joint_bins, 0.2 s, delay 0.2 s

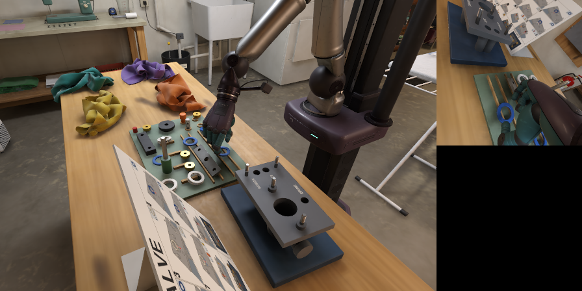R joints 12 16 8 116 52 30 -87, 492 55 31, 0 0 -100, 77 64 0, 29, tips 16 16 107, 16 77 107, 6 43 75, -10 41 66, -21 39 60. Torso joints 543. Base. Camera 793 585 492, -38 -71 -59, -89 46 1

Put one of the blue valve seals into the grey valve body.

129 130 129 128 131 127 125 77 128 128 128 128 128 128 128 128 128 128 128 128 128 128 128 128 128 128 128
